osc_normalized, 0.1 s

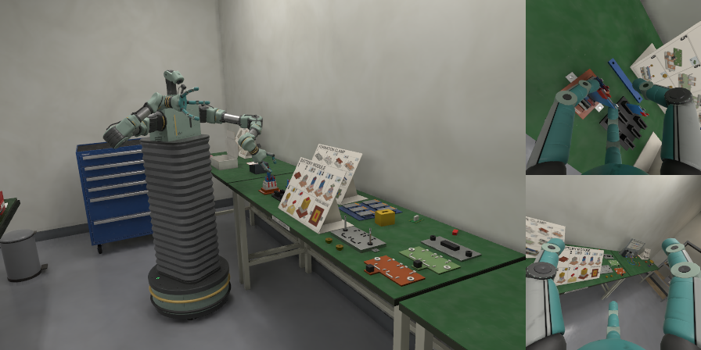R 505 -244 1387, 94 32 -7, 33 -94 3, 142, tips 0 -82 147, 71 41 147, -71 41 147. L 544 253 961, 20 64 -74, 50 58 64, 53, tips 0 40 146, 28 -17 152, -27 -16 152. Base. Camera 1946 -1661 1504, -59 77 -24, 80 59 -6

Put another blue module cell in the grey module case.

[0.000, 0.000, 0.000, 0.000, 0.000, 0.000, -1.00, 0.000, 0.000, 0.000, 0.000, 0.000, 0.000, 0.000, 0.000, 0.000, 0.013, -0.005, -0.002, 0.000, 0.000, 0.000, 0.47, 0.000, 0.000, 0.000, 0.000, 0.000, 0.000, 0.000, 0.000, 0.000, 0.000, 0.000, 0.000]
